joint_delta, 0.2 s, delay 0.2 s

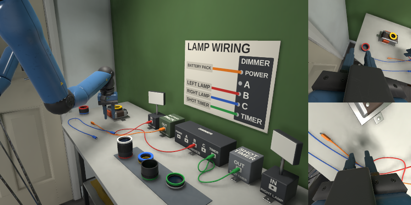R joints -18 15 89 3 -98 -27, 526 -60 64, 9 9 -99, 71 -70 0, 28. L joints 28 0 137 28 -98 -26, 483 317 276, 70 -14 -70, -20 -98 0, 30. Torso joints 721. Base. Camera -183 -865 448, 77 57 -29, 59 -81 -2

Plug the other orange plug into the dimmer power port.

R394548422516520375500 B500500500
